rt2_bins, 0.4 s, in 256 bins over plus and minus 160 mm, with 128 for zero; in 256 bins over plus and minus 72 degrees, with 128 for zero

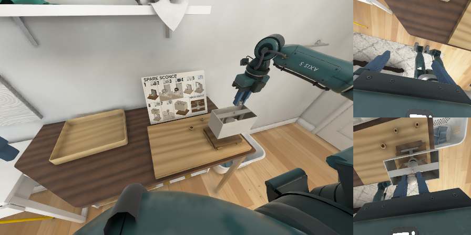R 422 -409 280, 9 0 -100, 0 -100 0, 24. L 311 292 378, 0 0 -100, 0 -100 0, 110. Base. Camera 108 -26 572, 70 -23 -68, -31 -95 0

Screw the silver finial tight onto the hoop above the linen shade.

0 128 127 107 128 128 128 254 128 128 128 128 128 128 0 128 128 128
